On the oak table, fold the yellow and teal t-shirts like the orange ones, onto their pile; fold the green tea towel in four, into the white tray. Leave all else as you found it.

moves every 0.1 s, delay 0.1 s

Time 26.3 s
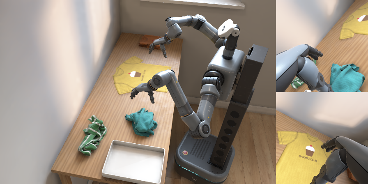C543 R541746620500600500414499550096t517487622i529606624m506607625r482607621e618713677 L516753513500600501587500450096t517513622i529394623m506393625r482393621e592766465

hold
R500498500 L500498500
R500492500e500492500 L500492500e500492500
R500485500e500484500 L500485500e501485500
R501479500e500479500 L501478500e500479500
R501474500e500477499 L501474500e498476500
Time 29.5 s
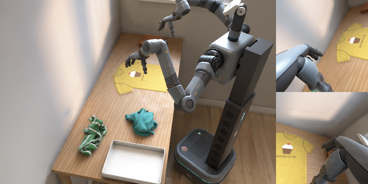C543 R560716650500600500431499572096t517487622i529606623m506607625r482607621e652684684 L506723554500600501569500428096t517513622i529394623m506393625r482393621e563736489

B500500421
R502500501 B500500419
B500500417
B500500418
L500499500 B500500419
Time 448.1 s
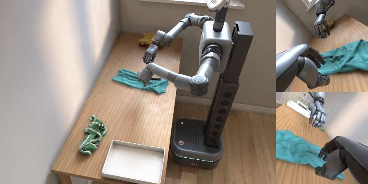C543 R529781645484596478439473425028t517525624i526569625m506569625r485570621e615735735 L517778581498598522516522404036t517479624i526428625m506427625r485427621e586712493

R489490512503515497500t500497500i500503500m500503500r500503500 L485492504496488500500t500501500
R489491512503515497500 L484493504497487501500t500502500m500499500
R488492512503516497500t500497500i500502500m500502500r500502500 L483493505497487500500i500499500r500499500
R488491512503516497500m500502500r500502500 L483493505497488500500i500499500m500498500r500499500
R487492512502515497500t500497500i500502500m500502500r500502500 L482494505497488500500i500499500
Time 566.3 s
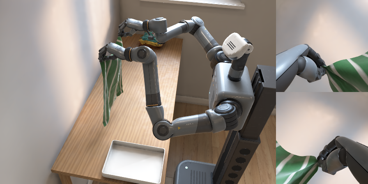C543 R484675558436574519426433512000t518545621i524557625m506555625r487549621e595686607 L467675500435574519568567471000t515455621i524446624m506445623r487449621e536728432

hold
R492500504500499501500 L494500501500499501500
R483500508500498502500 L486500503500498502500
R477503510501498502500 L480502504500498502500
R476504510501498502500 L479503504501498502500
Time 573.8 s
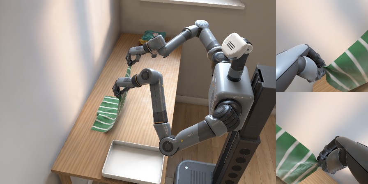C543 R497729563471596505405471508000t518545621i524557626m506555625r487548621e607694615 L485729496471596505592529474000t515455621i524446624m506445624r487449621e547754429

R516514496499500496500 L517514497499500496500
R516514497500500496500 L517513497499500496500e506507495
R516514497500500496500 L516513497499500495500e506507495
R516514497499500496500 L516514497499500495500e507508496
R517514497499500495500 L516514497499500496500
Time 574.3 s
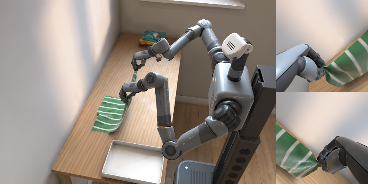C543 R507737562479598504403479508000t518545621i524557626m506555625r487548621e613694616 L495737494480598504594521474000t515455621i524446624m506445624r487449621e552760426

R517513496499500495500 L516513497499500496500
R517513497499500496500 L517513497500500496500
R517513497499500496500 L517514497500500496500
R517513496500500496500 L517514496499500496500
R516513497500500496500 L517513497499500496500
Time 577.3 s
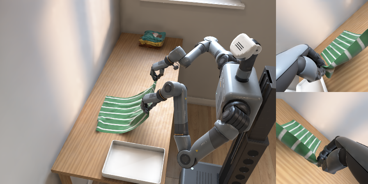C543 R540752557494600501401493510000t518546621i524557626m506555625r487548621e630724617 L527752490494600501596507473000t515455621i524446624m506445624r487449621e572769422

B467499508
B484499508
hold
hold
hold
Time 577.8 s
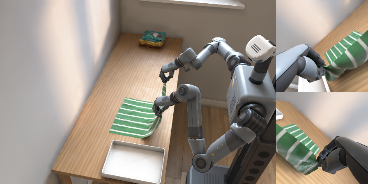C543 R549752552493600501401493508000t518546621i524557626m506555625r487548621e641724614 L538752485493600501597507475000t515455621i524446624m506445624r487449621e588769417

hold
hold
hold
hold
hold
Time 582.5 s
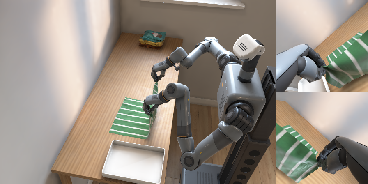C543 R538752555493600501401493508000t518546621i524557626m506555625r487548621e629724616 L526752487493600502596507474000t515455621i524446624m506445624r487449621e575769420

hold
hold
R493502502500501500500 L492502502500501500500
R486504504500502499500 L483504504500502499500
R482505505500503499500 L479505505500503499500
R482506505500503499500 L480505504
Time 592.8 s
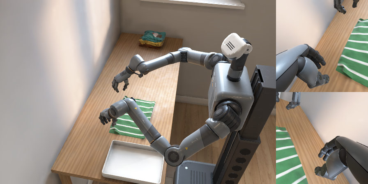C543 R480772554491600501406492466028t517525624i525569625m506569624r485569621e586737603 L470775485500600500571500429028t517475623i525431625m506431625r485431621e553757417

R493504486501490501500 L520502481500513503500t500501500
R492504481502487501500i500499500m500499500 L523503477500515504500t500496499i500503499m500501499
R495502479502487501500 L525501479500515504500t500499500i500500499m500501500
R497502478501488502500 L527500483500515504500i500499500
R496504480501488502500 L526501487500516504500i500499501r500501500
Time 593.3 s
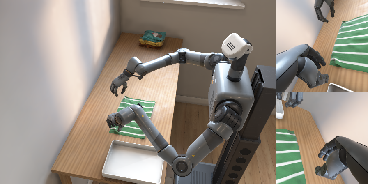C543 R477774546489599502415492449026t517526623i525568625m506568624r486568621e582737599 L481776476493600500552504415025t517473623i525433624m506431624r485431621e561760407

R495506478502487501500 L524502489499516503500t500498500i500501500
R495506477502488501500r500499500 L522503490499515503500t500500501i500501500m500501500
R495505475501488502500m500499500 L522503493500515503500
R496505474501488502500 L523503496500514503500t500501500
R497506472502488501500 L524505501499514503500
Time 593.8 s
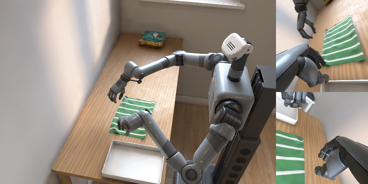C543 R474777533486599502429491430026t517526624i525568625m506568624r486568621e576737593 L493777471486599503526506404025t517474624i525433624m506432625r486432621e570762397

R498506470502488501500 L525507505498513503500r500501500
R498508468502488500500t500505499i500498500m500499500 L526510510498513503500
R499508466502488500500t499500500i500501500m500501500 L525512513498513503500
R500509465502488501500t499500500i500499500m500499500 L524513515498513503500
R499509466502488501500t500499500m500500501 L522514515498513503500
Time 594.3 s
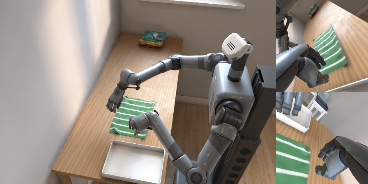C543 R473781516485599503447494415023t517528623i525567625m506567624r486567621e569738583 L506782476480598503501504400025t517474623i525433625m506432625r486433621e576763394

R499511467502488501500m500499500 L518515514498513503500t500496500i500502500m500501500
R499512469502488501500e488497477 L513516512498512502500t500499500i500501500
R498515473502490501500 L508516508499509502500t500497500i500502500m500501500
R497518476501491500500 L504516505499506501500t500501500i500499500
R497523477501492500500 L502518503
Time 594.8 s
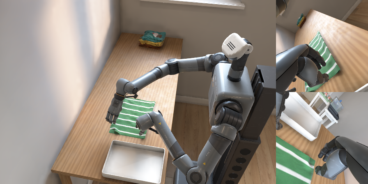C543 R473789499483598503466497406023t517527623i525566625m506566624r486567621e562738570 L514791482476597505480500402021t517472623i525434625m506433625r486433621e577765395

R497524481501494500500 L500517502500501500500i500499500
R498516489501496500500 L500511500
R499505497 L500504500
hold
hold
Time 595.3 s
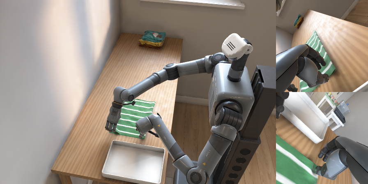C543 R471796493483598503474499403023t517527623i525566625m506566624r486567621e560739559 L514797483476597505479500402023t517473623i525433625m506434625r486433621e578766396

R500503500 L499503500
R499507500 L498507500
R498509500499501500500 L498508500
R498508501 L498507501
R500505501 L499504501
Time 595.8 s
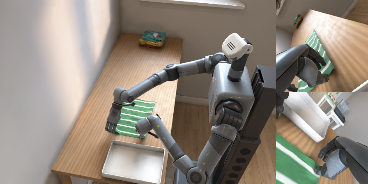C543 R471799493483599502473498404023t517527623i525566625m506566624r486567621e560740558 L513799483476597505479499402023t517473623i525433625m506434625r486433621e578767396

hold
L500500500
hold
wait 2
R499499500
hold
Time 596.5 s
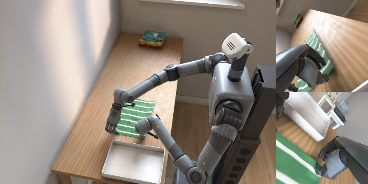C543 R471800493483598502473498404023t517527623i525566625m506566624r486567621e560741558 L513800483476597505479499402023t517473623i525433625m506434625r486433621e578767396

hold
hold
R500502500 L499502500
R499507500 L498506501
R498510500 L498509501
R498511500 L498511500
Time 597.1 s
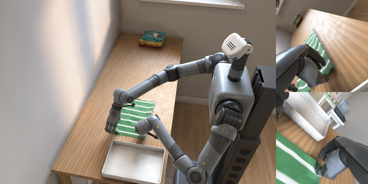C543 R470802493483599502473498404023t517527623i525566625m506566624r486567621e560741556 L512802484476597505479500402023t517473623i525433625m506434625r486433621e578767397

R499508500 L498510500
R499505500 L499506500
R499504500t500500501 L499505499
L499504499499499500500
Li500498501
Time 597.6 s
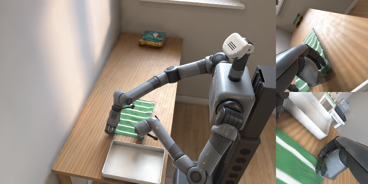C543 R470804493483598502473498404023t517527623i525566624m506566624r486567621e560742554 L512804484476597505479500402022t517473623i525435624m506434625r486433621e578768397

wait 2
Rt500499500 L499504499i500497501
hold
R499503501
Rt500502500r500495500 L499503499t500499500i500499501r500505500
Rt501508498i500497499m500498499r501494500 Lt500492498i500503499m500502499r501506500
Rt500502500i500499500m500499500r500496500 Lt500498500i500501500m500501500r500503500
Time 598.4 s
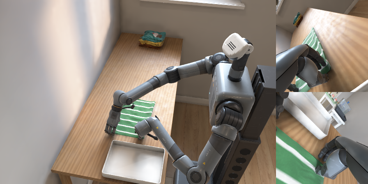C543 R470804493483598503473498404022t517528624i525566624m506566624r486565621e560742554 L512803484476597505479500402022t517472623i525434625m506434625r486435621e578768397

Rt501508498i500496499m500498499r500497500 Lt501492498i500505499m500503499r500503500
R500503499t501512496i499494498m500497499 Lt501487496i499507498m500504499
Rt500498501i500500501m500499501r500502500 Lt500501500i500499500m500500501r500499500
Rt500499501i500501501m500501501r500499500 L500503499t500498500i500501500m500501500r500501500
Rt501508497i500496499m500497499 Lt499508503i500497502m500500501r500499500
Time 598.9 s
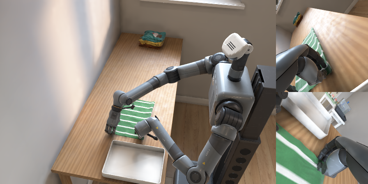C543 R470805493483598502473498404010t517536622i525561623m506564624r486562621e560742554 L512804484476597505479500402008t518463621i525440623m506437624r486438621e578768397

R500504501t503522491i499488496m500492497r500496500 Lt500500501i500498501m500501500r500503500
Rt502518493i499490497m500493498 Lt501491497i500503499m500504499r500503500
Rt501508497i500495498m500497499 L499504499t502484495i500506498m500506498r500504500
Rt499484506i500506503m500504503r500503500 Lt499505502i500497502m500500501r500497500
Rt500486505i500506502m500504502r500500499 L500502499t499509503i500498502m500500501r500499500
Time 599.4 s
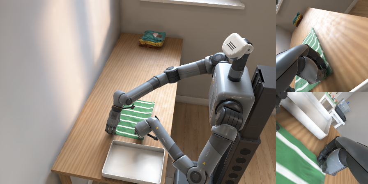C543 R470805493483598502473497404000t517545619i524557622m506558623r486559621e560742554 L512804484476597505479500402000t518457620i524443622m506441623r486441621e578768397

Rt500494503i500503501m500501501r500497500 Lt500501501i500498501m500501500r500502500
R499504500t500494502i500502501m500499500r500499500 L499504500t501486495i500504499m500505498r500505500
Ri500501501r500501500 Lt502484494m500505498
Rt500498501i500499501m500497500r500500499 Lt502484493i499507497m500505498
R499504501t500500501i500502500m500500501r500497500 L499503499t502488495i500506498r500501500
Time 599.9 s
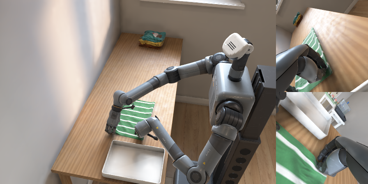C543 R470804493482598502473497404005t517538622i525558624m506560624r486559621e560742554 L512804484476597505479500402000t517455620i524444623m506444623r487444621e578768397

R499501500t501508498i500497499m500498499 L499501500500500500500t499510504i500497502m500498502r500498500
Rt502517494i499492497m500496498r500497500 Lt500507503r500501500
Rt502519492i499490496m500494497r500498500 Lt501497499i500502499m500501500r500502500
Rt502513494i499492497 Lt502484494i499507497m500505498r500503500
Rt502511495m500497499r500499500 Lt502483493i499508497m500506498r500502500
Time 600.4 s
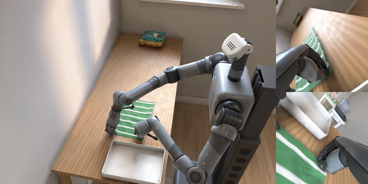C543 R470805493483598502473498404000t517547620i524556623m506555623r487555621e560742554 L512804484476597505479500402000t517457621i524445623m506444624r487445621e578768397

Rt502510496 Lt500508503i500495502m500498502r500499500
Rt503513494i499491497m500497499r500499500 L499499499500500499500t500509503i500497502r500498500
R499499500t504521489i499485494m500494498 L499495499499500497500t500504502i500497501m500499501r500501500
Rt500495504i500500502m500498502r500495500 L499494500499500497500
Ri500499501 Lt500501500i500501500m500500499r500499500
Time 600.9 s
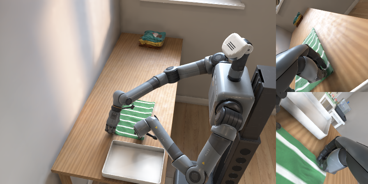C543 R469804493483598502473498404000t516548620i524556624m506554624r487553621e560742554 L511802484479598504479500402000t517460623i525442624m506445625r487446621e577767398

Rt501496503i500497501m500497501r500495500 Lt500503501m500499500r500497500
Rt500502501i500495500m500495500r500497500 Lt500504500m500498500r500496500
R500500500i499494499m500494499 Lt500503500
Ri499493498m500495499
Rt502514495i499490496m500494497
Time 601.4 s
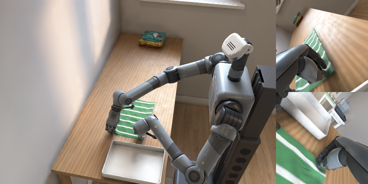C543 R470804493483598502473498404000t516543624i524554626m506551626r487548621e560742554 L512802484479598504479500402004t517463623i524443624m506443624r487443621e577767398

Rt503522491i499486495m500493496 Lt500503500i500497500m500497500r500497500
R500497500500500499500t502516493i499490496m500496496r500502500 L499497500500500498500t500508500i501491500m500492500r499492500
R499493500500500497500t501506497i499494498m500498498 L499495499499500496500t500503500i500497500m500497500r500497500
R499491500499500496500t501492500i501506501m500506500r499508500 L498494499499500495500t500504500i500496500m500496500r500496500
R499492500499499496500t501496500i500500499m500501499r500503500 L497495499499501495500
R497493500499499496500t501492500i501506500m500506500r499507500 L497496498500501495500
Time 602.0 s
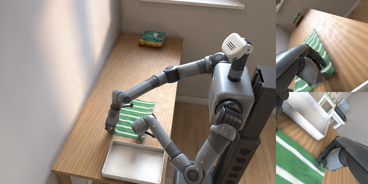C543 R469802493486599502473498404000t516544623i524554626m506552625r487551621e559740552 L511800483484599503479500402015t517469623i525438624m506438624r486438621e574766398

R497494500499499496500t500497500i500499499m500501500r500502500 L497497497501501493500t500503500i500498500m500498500r500498500
R497495500498499496500t500493500i501505499m500506500r499507500 L496498496503501491500t500505500i500496500m500496500r500496500
R498497500498499495500t500489500i501509499m500510500r499509500 L496499496505501490500
Rt500488500i501511500m500511500 L497499498504501493500
Rt500492500m500508500r499508500e501501490
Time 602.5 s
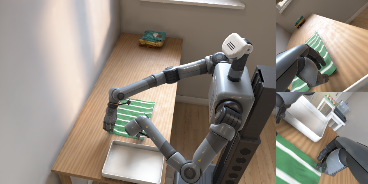C543 R468799493495600499475498403010t517534623i525560624m506560624r486560621e557734542 L510799482498600507478507403024t517474623i525433624m506433624r486433621e571765401

hold
Re502505495 L501500500500500500500
R501502499500500499500t500498500i500502500m500502500r500502500 Lt500501500i500499500m500499500r500499500
R502504498499500499500 L500503499501500498500
R500502499m500501500e497492495 L499503499i500499500m500499500r500499500
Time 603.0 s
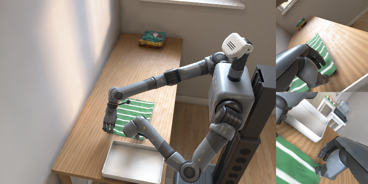C543 R469800492496600498475498403027t517525623i525568625m506569624r486568621e558734537 L510799482501600509477509403027t517475623i525432624m506432624r486432621e570765401

R499502503r500501500e496490494 L500501500501500499500
L500500501
hold
hold
hold
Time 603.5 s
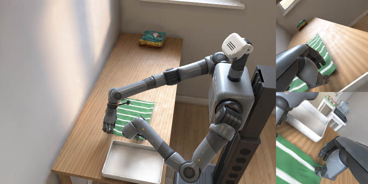C543 R469800493496600498475497403028t517525623i526569625m506569624r485570621e557731536 L509800482502599510477511403028t517475623i526431624m506431624r485431621e570765401

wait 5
R500500500500503499500e502508514 L500501500
R501501500499507499500e502519527 L500502500
R503503501499508498500 L501503501
R503502500499507498500 L501503501
R502501499499504499500
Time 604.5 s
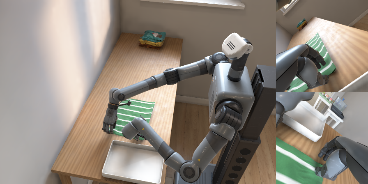C543 R469801493498600497466497406028t517525623i526569625m506569624r485570621e558737544 L510801482502599510477511403028t517475623i526431624m506431624r485431621e570765402

hold
hold
L500500500
R500501501 L500501500
R500505500 L500505500
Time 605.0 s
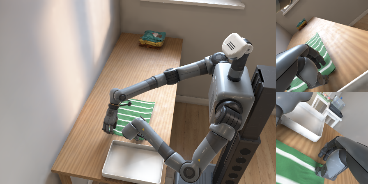C543 R469801493499600497464496407028t517525623i526569625m506569624r485570621e559739546 L509801482502599510477511403028t517475623i526431624m506431624r485431621e570765402

R500509499 L501509501
R499510499 L501511501
R499510500 L500511501
R500508500 Lt500500501
L500507501
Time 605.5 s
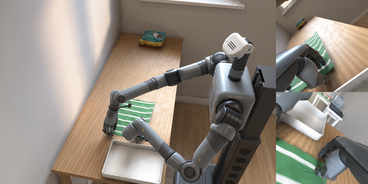C543 R470804492498600497464496407028t516524623i526569625m506569624r485570621e558737540 L510804482501599510477510403028t516475623i526431624m506431624r485431621e571766402

R499507501 L499506501
R499506501 L499505500t501500501
hold
Rt501501501
R500505501 L499504500t501501500
hold
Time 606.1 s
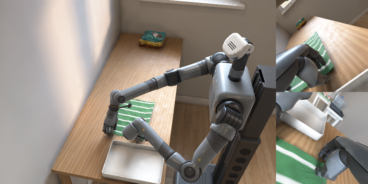C543 R469804492498600497464497407028t516524623i526569625m506569624r485570621e558738541 L510803482502600510477510403028t516475624i526431624m506431624r485431621e570766402

hold
Rt500502500i500498500m500498500r500498500 Lt500499500i500501500m500502500r500502500
R500505500t500505499m500499500r501494500 L500504500t500495499m500501500
Rt500503500m500498500r500498500 Lt501490498i500504499m500502499r500503500
Rt500504499i500498500m500499500r500495500 Lt502481495i499509498m500504499
